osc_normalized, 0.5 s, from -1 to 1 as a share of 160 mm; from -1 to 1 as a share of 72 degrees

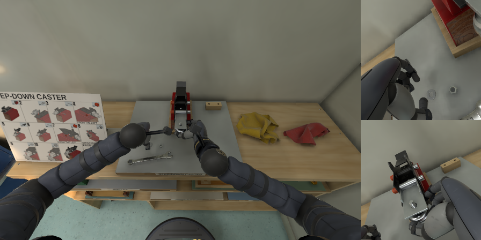R 476 -4 140, 46 71 -53, 83 -55 -1, 25, tips 15 19 124, 15 72 125, 6 45 63, -10 42 56, -22 42 51. L 472 139 58, 0 0 -100, -99 -17 0, 20, tips 16 -23 107, 17 -71 108, 7 -44 74, -10 -40 66, -22 -39 60. Base. Head 0 50. Camera 128 0 607, 64 0 -77, 0 -100 0

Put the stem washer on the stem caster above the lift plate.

[0.000, 0.000, 0.000, 0.000, 0.000, 0.000, 0.80, 0.000, 0.000, 0.000, 0.000, 0.000, 0.000, 0.000, 0.000, 0.000, 0.000, 0.000, 0.000, 0.000, 0.000, 0.000, -0.006, -0.004, -0.222, 0.004, 0.002, -0.132, 0.57, 0.000, 0.000, 0.000, 0.000, 0.000, 0.000, 0.000, 0.000, 0.000, 0.000, 0.000, 0.000, 0.000, 0.000, 0.000, 0.000, 0.000, 0.000, 0.000, 0.000]
